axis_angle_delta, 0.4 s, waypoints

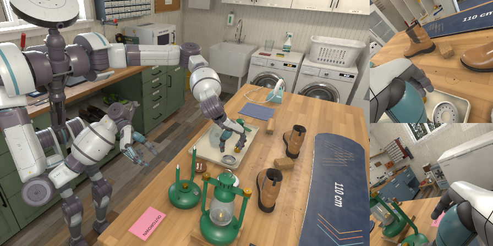R 593 64 154, 80 32 -51, 36 -93 -1, 35, tips 22 20 153, 21 95 154, 9 54 93. L 747 442 88, -1 1 -100, -47 -88 0, 71, tips 21 -12 153, 30 -104 155, 6 -104 155. Base. Camera 1193 -442 772, -56 66 -50, 75 66 4

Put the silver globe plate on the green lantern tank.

right position: 0.0 0.0 0.0; thumb: 0.0 0.0 0.0; index: -0.1 0.0 0.0; middle: 0.0 0.0 0.0
left position: -0.1 0.1 -3.1; rotation: 0.62 0.77 0.12 0.1; gripper: 7.8; thumb: 0.0 0.5 0.0; index: 0.0 -0.4 0.0; middle: 0.0 -0.4 0.0
